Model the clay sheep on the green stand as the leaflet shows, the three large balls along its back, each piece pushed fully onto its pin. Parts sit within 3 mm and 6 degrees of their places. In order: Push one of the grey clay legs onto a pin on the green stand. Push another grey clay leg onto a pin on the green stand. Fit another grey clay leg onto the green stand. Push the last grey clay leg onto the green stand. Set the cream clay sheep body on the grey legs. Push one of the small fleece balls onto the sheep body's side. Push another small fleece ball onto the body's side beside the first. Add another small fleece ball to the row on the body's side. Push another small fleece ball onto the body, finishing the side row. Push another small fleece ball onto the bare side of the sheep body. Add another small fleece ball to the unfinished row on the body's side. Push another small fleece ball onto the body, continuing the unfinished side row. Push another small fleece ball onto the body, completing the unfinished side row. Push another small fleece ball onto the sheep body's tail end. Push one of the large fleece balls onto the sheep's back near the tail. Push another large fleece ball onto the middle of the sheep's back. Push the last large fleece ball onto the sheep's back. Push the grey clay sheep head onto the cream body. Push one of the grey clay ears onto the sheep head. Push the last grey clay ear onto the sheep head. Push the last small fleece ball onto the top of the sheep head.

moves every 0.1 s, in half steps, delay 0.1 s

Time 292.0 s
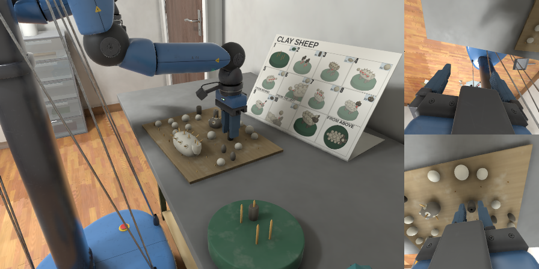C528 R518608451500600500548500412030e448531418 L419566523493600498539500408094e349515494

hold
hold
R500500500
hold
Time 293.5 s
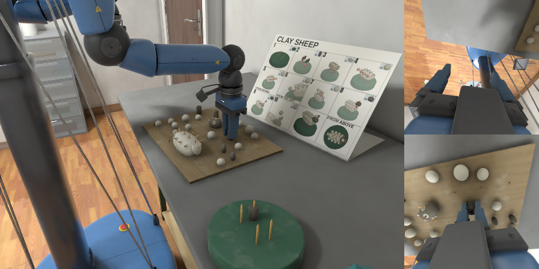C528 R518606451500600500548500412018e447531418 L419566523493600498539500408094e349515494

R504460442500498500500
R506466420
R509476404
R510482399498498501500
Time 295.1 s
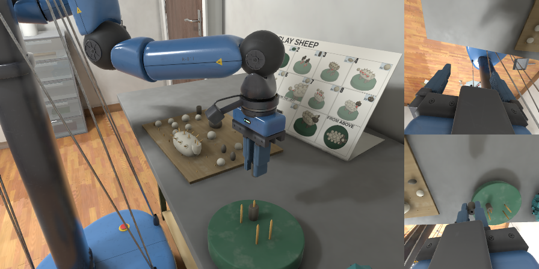C528 R525587370501600501553500415018e455529405 L419566523494600498539500408094e349515494

R510490409
R508496421497498500500
R506502438
R504512458
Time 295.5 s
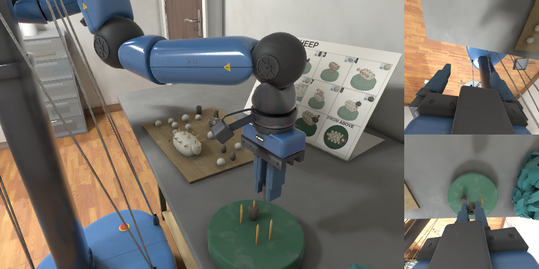C528 R527586352500600500554500416018e462526397 L419566523493600498539500408094e349515494

R501518476
R501512492
hold
R500498500
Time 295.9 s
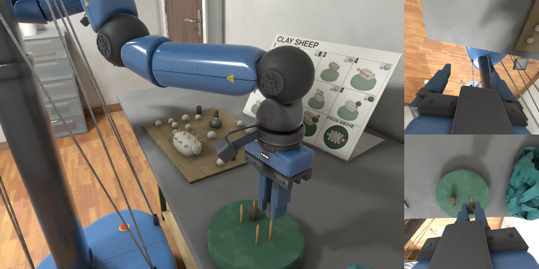C528 R528589347500600500554500416018e464525395 L419566523493600498539500408094e349515494

hold
R500500500
R500506500501500502500
R500510500
R498514501
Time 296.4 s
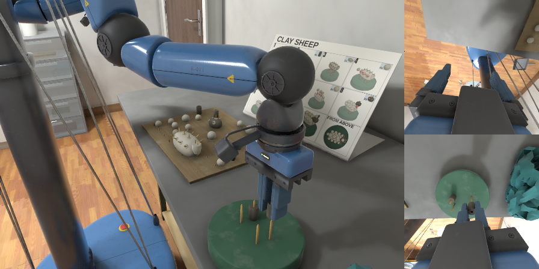C528 R528590347500600500554500416018e464525395 L419566523493600498539500408094e349515494

R500516500
R500520500
R500522500
R500528500
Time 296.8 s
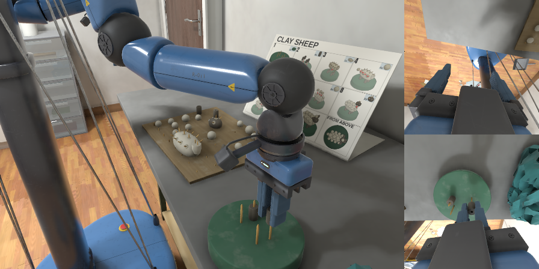C528 R527594347500600500554501416018e464525394 L419566523493600498539500408094e349515494

R500530500
R500530500
R500526500
R500520500
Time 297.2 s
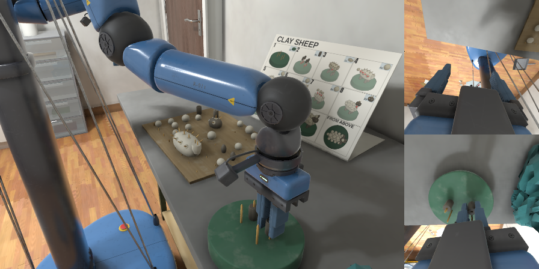C528 R527600347500600500554501416018e465525394 L419566523493600498539500408094e349515494

R500512500
hold
hold
hold
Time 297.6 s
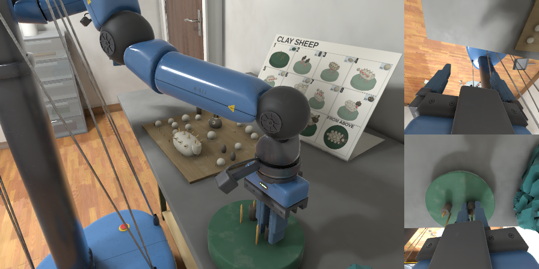C528 R528602347500600500554500416018e466524393 L418567523494600498539500408094e349515494

R500506500501500502510
R498506501500500500507
hold
R500504500
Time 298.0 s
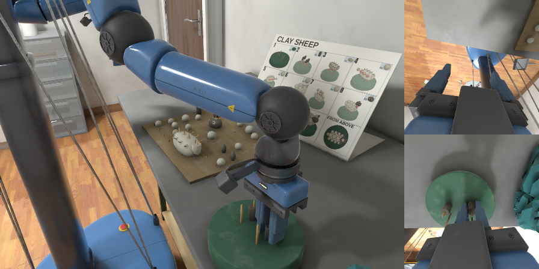C528 R527603347500600500554500416026e466525394 L418567523493600498539500408094e349515494

hold
hold
hold
hold
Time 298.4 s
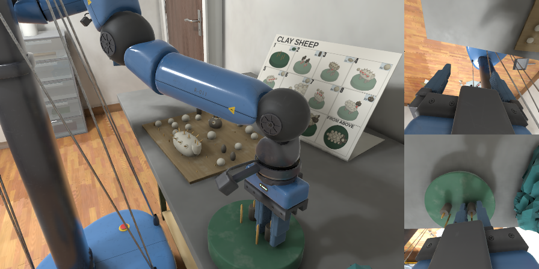C528 R528603347500600500554500416025e466524393 L419566523493600498539500408094e349515494

hold
hold
R500482500500500500505
R500462503
R497446515
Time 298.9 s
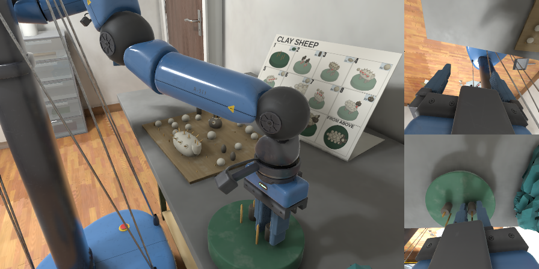C528 R528600347500600500554500416025e465525394 L419566523493600498539500408094e349515494

R494440534
R492456563501498502500
R490476589
R487492601500498500500
